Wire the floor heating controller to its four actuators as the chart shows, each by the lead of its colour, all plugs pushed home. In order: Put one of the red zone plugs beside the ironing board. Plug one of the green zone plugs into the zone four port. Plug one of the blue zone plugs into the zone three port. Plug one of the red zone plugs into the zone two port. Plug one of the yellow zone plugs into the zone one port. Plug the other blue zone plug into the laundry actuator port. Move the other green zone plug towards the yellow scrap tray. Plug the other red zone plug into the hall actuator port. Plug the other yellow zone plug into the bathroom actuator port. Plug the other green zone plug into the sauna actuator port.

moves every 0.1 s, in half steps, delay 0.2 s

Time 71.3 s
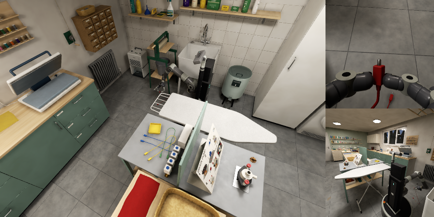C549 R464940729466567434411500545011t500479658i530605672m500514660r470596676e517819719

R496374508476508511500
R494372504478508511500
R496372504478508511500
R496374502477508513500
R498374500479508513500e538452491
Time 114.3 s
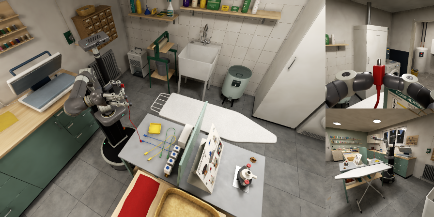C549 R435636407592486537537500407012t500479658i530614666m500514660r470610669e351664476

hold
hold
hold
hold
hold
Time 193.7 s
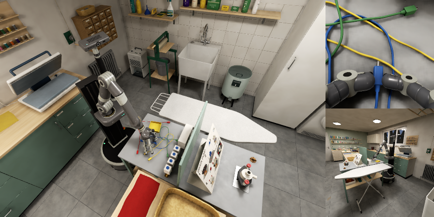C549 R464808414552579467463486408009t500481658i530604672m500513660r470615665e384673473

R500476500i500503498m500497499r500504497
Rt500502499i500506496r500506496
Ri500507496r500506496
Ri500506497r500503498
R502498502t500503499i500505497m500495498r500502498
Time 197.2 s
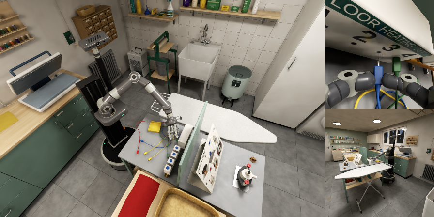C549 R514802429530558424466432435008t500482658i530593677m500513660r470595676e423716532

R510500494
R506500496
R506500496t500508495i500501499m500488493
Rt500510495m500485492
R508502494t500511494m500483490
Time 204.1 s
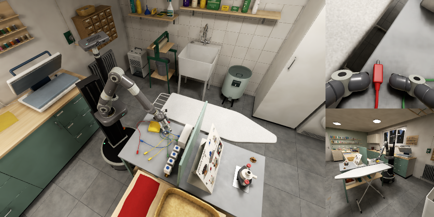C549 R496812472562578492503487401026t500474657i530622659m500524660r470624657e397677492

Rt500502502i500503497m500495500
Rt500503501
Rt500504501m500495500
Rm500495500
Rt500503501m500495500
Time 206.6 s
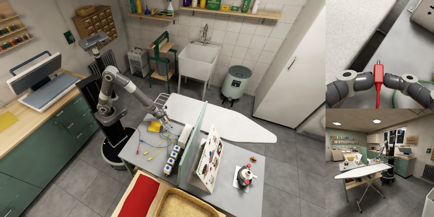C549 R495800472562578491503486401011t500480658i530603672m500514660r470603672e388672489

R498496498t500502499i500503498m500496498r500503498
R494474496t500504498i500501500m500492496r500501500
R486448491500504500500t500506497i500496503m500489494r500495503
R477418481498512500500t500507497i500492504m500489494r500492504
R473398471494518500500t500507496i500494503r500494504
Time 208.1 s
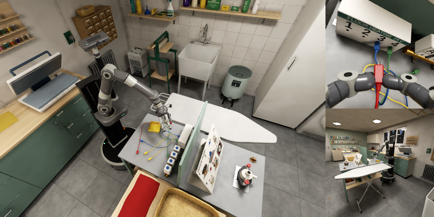C549 R501777444546571447470456415007t500482657i530595676m500513659r470595676e388673496

R552582494472512511500
R551576486476510509500
R543556484
R531534485
R512514490
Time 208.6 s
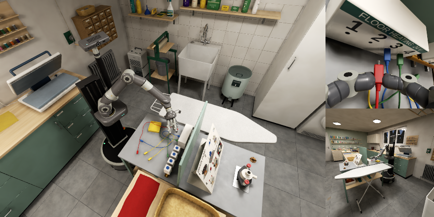C549 R513796442532560427467435432007t500482657i530595676m500513660r470595676e417696509

Rm500479488r500499501
R500500502t500510495i500498501m500484492r500497501
Rt500507497i500497502m500489495r500496502
R504500498i500498501r500498501
R512500496498500498500i500500499r500501500
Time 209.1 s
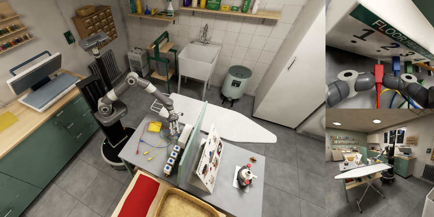C549 R519802440531557424466432435008t500482657i530594676m500513660r470594676e422701509

R516502495498502498500i500501499
R514502495
R510500494
R506498496
R504500496
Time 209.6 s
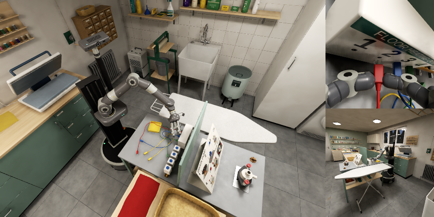C549 R521803439531557423465432436008t500482658i530593677m500513660r470593677e424703508

R504500496
R506500496i500501500r500501499
R510502494t500509495m500486492
R514502491t500510495m500483491
R516502489t500511494m500481490
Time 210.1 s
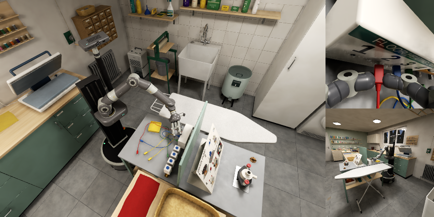C549 R523802438531557423465432436008t500482657i530594676m500513660r470594677e424704508

R519504487t500512494m500479489
R521504487t500514493m500477486
R516506489
hold
R502502496
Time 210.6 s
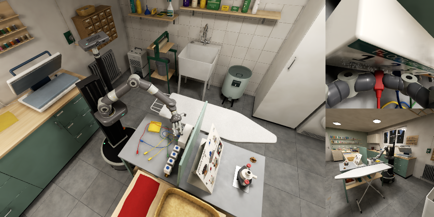C549 R526802437531556423465432436007t500482656i530595676m500513659r470594676e426706507

R498502498
R494504500
R494504500
hold
hold
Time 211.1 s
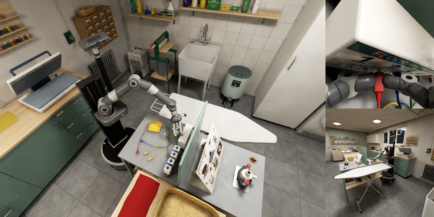C549 R525802437531556423465432436007t500482656i530595676m500513659r470594676e425706507

R482502507504502498500
R465500519512504494500
R461494531529508485500t500512494i500499500m500479488r500499501
R466490541543514478500t500510495m500482490
R474492555549518474500t500511495m500480489
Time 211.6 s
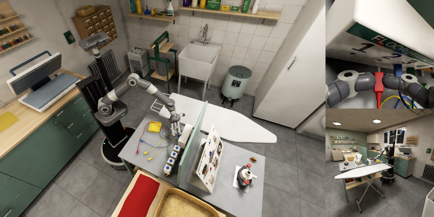C549 R521803439531559425463435433007t500482657i530595676m500513659r470594676e423702507

R481498569549522472500t500513494m500478487
R489518568543522476500t500514493i500501500m500477486
R496540552533518481500r500501500
R499550530518512491500
R500544512
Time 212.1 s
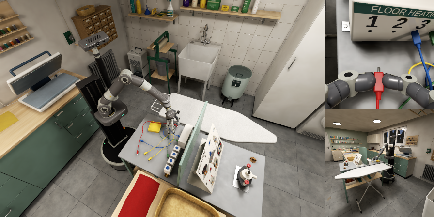C549 R515803455537577448439478424007t500482657i530594676m500513660r470594677e412689501

R498526504
R494520500504502498500
R494518498
hold
Rr500497501
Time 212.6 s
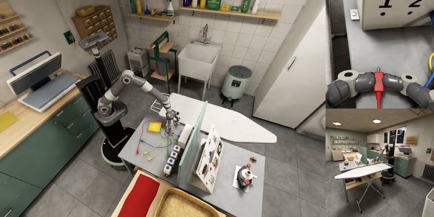C549 R515810460537579451436484425007t500482657i530595676m500513660r470599674e415692503

R494514496t500509495i500507496m500484490r500504498
Rt500499499i500517491m500499497r500506497
R494510496t500492502i500522487m500509500r500514492
Rt500491502i500521486m500511500r500517488
R498504494t500492502i500516488m500511501r500520485
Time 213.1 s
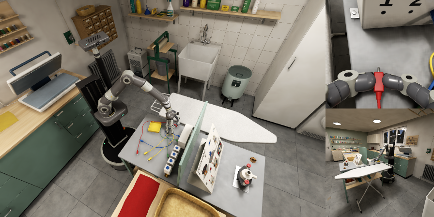C549 R515811460537579451436483425008t500482657i530602673m500514660r470603672e415692503

R498500498t500496500i500508493m500505501r500518484
R492498508m500501500r500509492
R483500515t500500499m500499500r500501499
R486504511t500501500i500503497r500497503
R496508504r500497503
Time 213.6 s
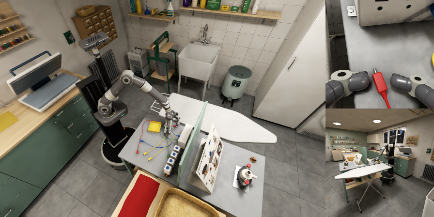C549 R514811460538579452434487426028t500473658i530623659m500525660r470628653e414691503

R500508500r500497503
hold
Rr500499501
Rt500499501
R498504498500498502500
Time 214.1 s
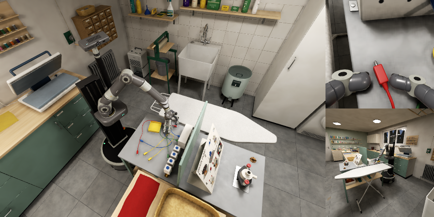C549 R512812462539579453434488426026t500475657i530622659m500524660r470625657e413691504

R496500496504486506500
R496494492510472510500t500499501
R496496490512468512500
R496500492512472510500
R500506498508482506500i500504496
R500508498
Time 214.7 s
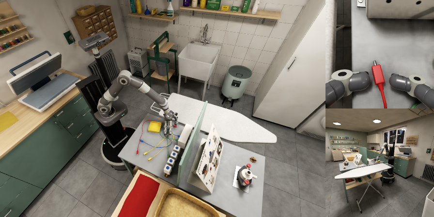C549 R512811461540583462446488417026t500474658i530622659m500524660r470625657e411687494

R500508500i500505495
Ri500505495
Ri500505494
Ri500505494
Ri500503496
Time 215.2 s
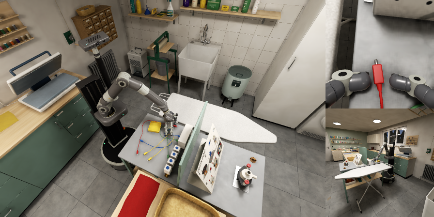C549 R512812461541586470455490411026t500475657i530624658m500524660r470625657e410687488

Rt500504501i500501499m500495500
Ri500501499
Ri500501499m500495500
Rt500503500m500495500
Rt500503500m500495500
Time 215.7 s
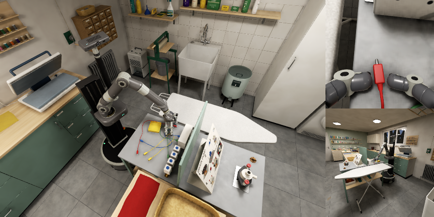C549 R512812461541586470455490411019t500478657i530623658m500520660r470625657e410687488

Rm500495500
Rt500503501m500495500
Rt500499500m500498499
Rt500502499i500499500m500495497r500495504
Rt500504498i500495504m500492496r500493506
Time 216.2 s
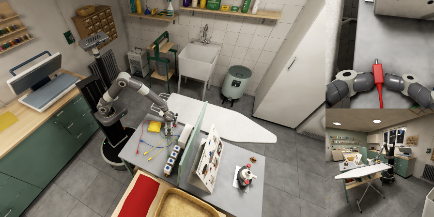C549 R511812461541586470455490411011t500480658i530622659m500515661r470625657e410687488

R500504496i500492506r500493506
R500502498i500493505r500492506
R500500498i500495503r500492506
Ri500499501r500492506
R502496500i500501499r500492506
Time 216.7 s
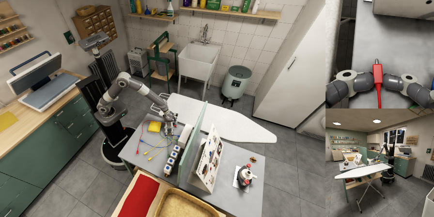C549 R511812460540586469455489411009t500480657i530609670m500513660r470621660e410687488

R502490500
R502480500r500492506
R500468500t500504499i500503498m500494498r500492505
R500458498m500494497r500492505
R500456498m500493497r500492505e479484485
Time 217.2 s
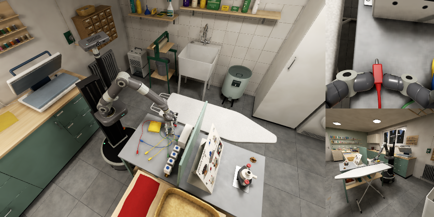C549 R511809461540586469455490411009t500480657i530604673m500513660r470612666e409686488

R500464500m500494497r500492505e482486487
R500482500t500503499i500504497m500496498r500492505e492494494
Ri500507495r500498501
Ri500509494r500503498
Ri500510493r500506496
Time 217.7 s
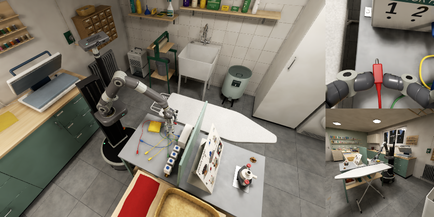C549 R511800460541586470455490411010t500481658i530605672m500513660r470601674e404682485

Rr500506496
hold
Ri500504497r500503498
R498498500i500505496r500503499
R496482502t500505498i500504497m500492496r500501500
R490460502t500507497i500501499m500489494r500496503
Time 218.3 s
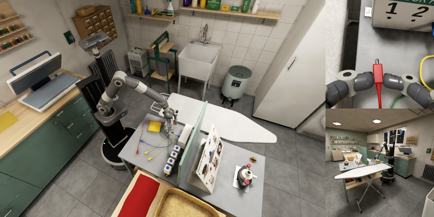C549 R511801460541586470455490411010t500481658i530612668m500514660r470607669e404682485

R478434497496502498500i500498501r500493504
R466414495492504496500i500497502m500489494r500492504
R450406488488506496500t500508496i500499501m500487493r500493504
R441406476482506497500t500510495i500501499m500484491r500493503
R456434454474506503500t500511494m500482490r500494503
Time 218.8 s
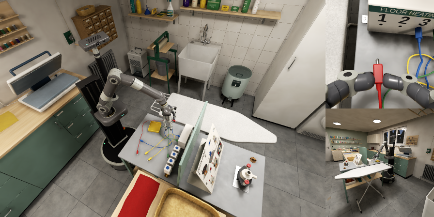C549 R507787460542584467454488412009t500481658i530608671m500513660r470603672e394676487

R484472439466506507500t500513493m500480488
R524524441462504511500t500514492i500496502m500479487
R552566454462504513500i500494503m500478486
R555588474459504517500t500514492i500494503
R546592490455502518500i500494503r500499500e619586540
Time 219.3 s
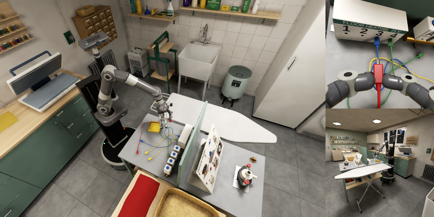C549 R500774447538574445451465420008t500482658i530607670m500513660r470596676e389673491

R542586496459500515500i500494503e603590536
R544578490470498511500
R543564486482498507500i500495502
R535544485
R522524489498500500500
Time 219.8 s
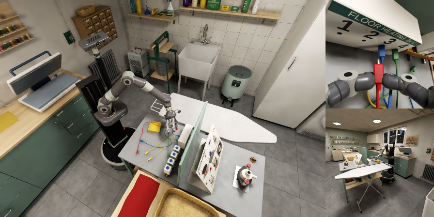C549 R513797442528556422458434438007t500482658i530598675m500513660r470594676e418695500

R508510494
Rt500513493i500499500m500480488
Rt500510495i500497501m500485492r500498501
Rt500506497m500490495r500497501
R502502500500498500500i500499501r500499501
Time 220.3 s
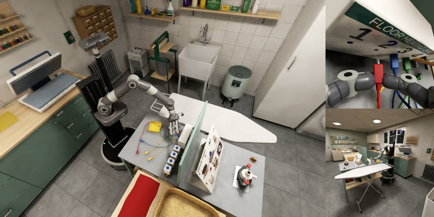C549 R518803439527553420459431441007t500482658i530594676m500513660r470594676e424703501

R510502496500496502500i500501500
R516500493502494504500m500489494r500501500
R516500491
R512500492
R510500496
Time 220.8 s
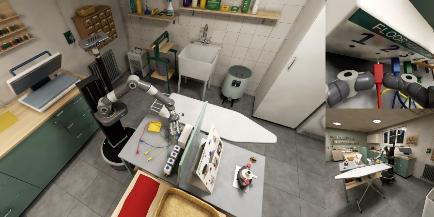C549 R520803439528554421462431439008t500481658i530593677m500513660r470593677e425703500

R506500498
R504500498t500508496i500501499m500487493r500501499
R504500498500498500500t500510495m500485492
Rt500511494m500482490
Rt500512493m500480489
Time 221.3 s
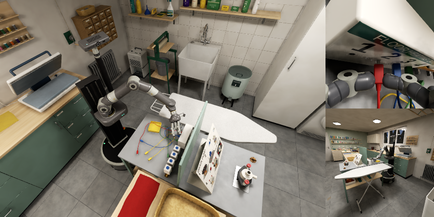C549 R522803438528554421462431439008t500482658i530593677m500513660r470593677e426704499

R502500498t500514492m500477486
R504500498
R506500496
R508500494
R512500492
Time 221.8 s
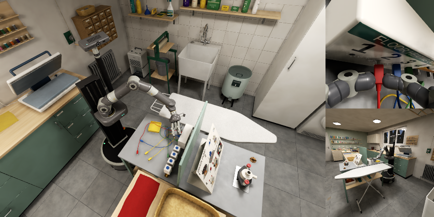C549 R522803438529554421462431439007t500482657i530594676m500513659r470594676e426704499

R516500491
R518500489
R519502487
R514502491
R514500491
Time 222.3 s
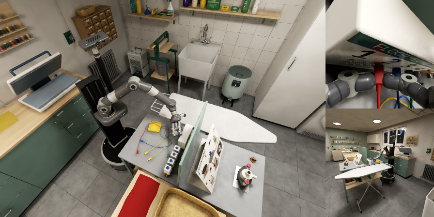C549 R524803437529554421462431439007t500482657i530594676m500513659r470594676e426706498

hold
R510500494
R504500496
R502500498
hold
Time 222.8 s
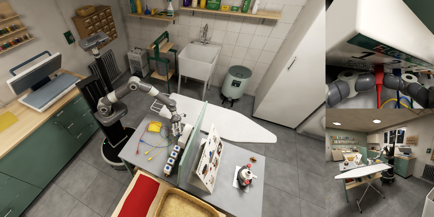C549 R524803437529554421462431438007t500482657i530594676m500513659r470594676e426706498

hold
Rt500508496m500487493
Rt500501500m500498500
Rt500499500m500501500
Rt500497500m500502500
Rt500496500m500502500
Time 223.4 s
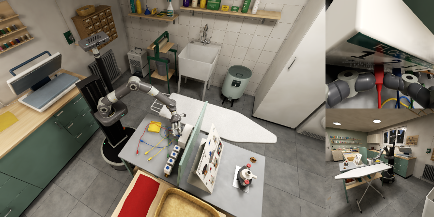C549 R524803437529554421462431438009t500482657i530594676m500514660r470594676e426705498

Rt500492501i500507497m500507500r500507497
Rt500493500i500518490m500509500r500518490
Rt500496500i500520489m500507500r500520489
Rt500499500i500516490m500503500r500519488
Ri500512491r500514490
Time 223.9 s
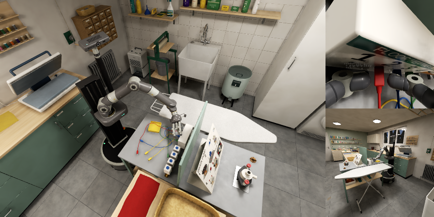C549 R525803436529554421462431439025t500474657i530605671m500522660r470605671e427706498

Ri500510492r500509493
Rr500505495
Ri500505496
Rr500501499
R498494504500502500500r500503497
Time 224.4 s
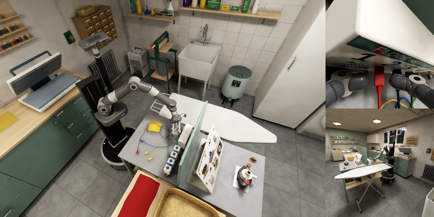C549 R525803436529554421462431439026t500474657i530623658m500524660r470623659e426706498

R491482516502504500500r500503497
R483472521506508496500r500505496
R469468517508516494500
R456468506512526492500r500505496
R444470498516534489500r500504496
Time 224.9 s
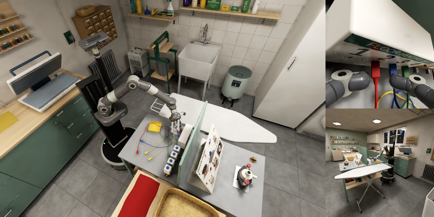C549 R523800439527556421459432438026t500474658i530624657m500524660r470620661e424703499

R436474488517538487500r500502498
R431480475517542487500
R431486465517544485500
R429490459515544483500
R428494457511544482500
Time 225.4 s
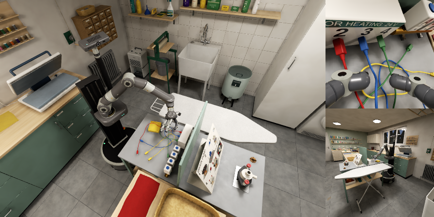C549 R507793437510564424434447447026t500474658i530624657m500524660r470625657e417694496

R429496459511546484500
R432498457509546484500
R432500455507544484500
R430500453505544486500
R432500455505544486500e485488469
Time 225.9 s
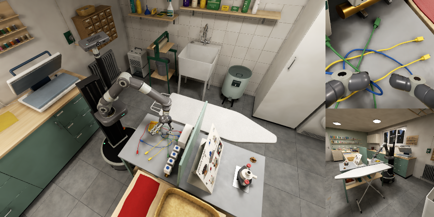C549 R485791425489573432408467480026t500474658i530624657m500524660r470625656e411688490

R432502453503544486500
R432504451500544488500
R434508454500542490500
R442512456500538492500e506506496
R446514458500536492500e519514519
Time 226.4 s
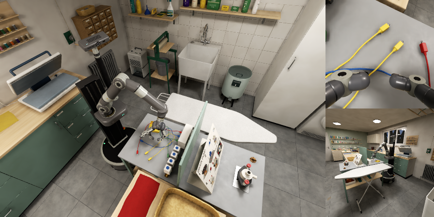C549 R467792414474577441403479516026t500474658i530624657m500524660r470625656e407685483

R453516464498532494500e525518525
R463518469498524496500e525520517
R473522473500516498500e524520511
R483518481500510498500e518516505
R494508492
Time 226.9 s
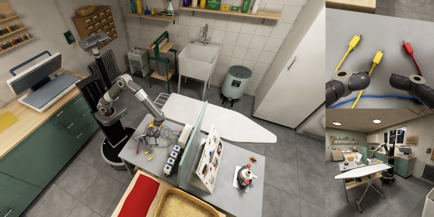C549 R452797402462579452413487547026t500474658i530624657m500524660r470625656e412688485

R498502498
hold
hold
R492516488
R485530473500502500500e518518495
R483536471e524524497
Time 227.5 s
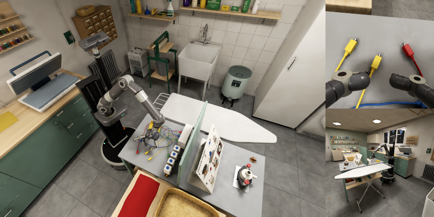C549 R451799400461579453414487550026t500474658i530624657m500524660r470625656e414690486

R489536480e522524499
R491534486498500500500e520522499
R494532490e518520501
R496526494500500500500e516518503
R498520498e512514504
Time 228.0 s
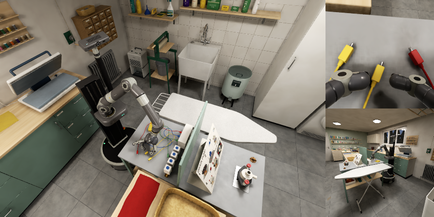C549 R447808394460579453415487551026t500474658i530624657m500524660r470625656e420696485

R500510500
hold
hold
Rt500503501m500495500
hold
Rt500503501m500495500
